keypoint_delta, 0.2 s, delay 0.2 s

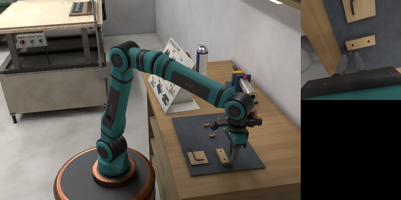R 300 805 971, -1 100 0, -12 0 99, 24. Base. Camera 863, -2 49 87, 100 3 0

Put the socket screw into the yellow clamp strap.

R500521502503500499502500499 B500500500
